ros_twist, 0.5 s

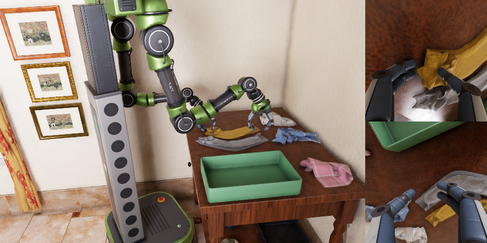R 539 -339 902, 0 0 -100, -78 62 0, 43, tips 0 -31 145, 12 30 147, -12 30 146. L 447 -7 784, 17 -25 -95, 53 -80 30, 43, tips 0 31 145, 12 -29 146, -12 -29 146. Base. Camera -327 -1252 1542, 39 81 -43, 89 -46 -5

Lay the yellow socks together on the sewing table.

right_twist: {linear: {x: 0.000, y: 0.000, z: 0.000}, angular: {x: 0.00, y: 0.00, z: 0.00}}
right_gripper: {position: 0.043}
right_thumb: {thumb_x: 0.000, thumb_y: 0.000, thumb_z: 0.000}
right_index: {index_x: 0.000, index_y: 0.000, index_z: 0.000}
right_middle: {middle_x: 0.000, middle_y: 0.000, middle_z: 0.000}
left_twist: {linear: {x: 0.004, y: -0.003, z: -0.003}, angular: {x: 0.03, y: 0.02, z: 0.00}}
left_gripper: {position: 0.019}
left_thumb: {thumb_x: 0.000, thumb_y: -0.037, thumb_z: -0.010}
left_index: {index_x: 0.000, index_y: 0.030, index_z: -0.006}
left_middle: {middle_x: 0.000, middle_y: 0.030, middle_z: -0.007}
cmd_vel: {linear: {x: 0.000, y: 0.000}, angular: {z: 0.000}}
